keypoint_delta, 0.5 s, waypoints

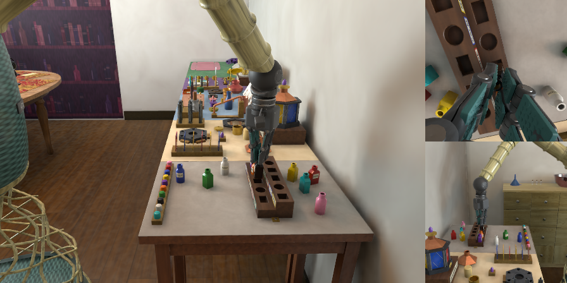R 135 384 803, 0 100 0, -86 0 51, 10. Camera 494, 0 39 92, 100 0 0

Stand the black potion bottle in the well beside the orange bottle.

R500506499492499506508499495
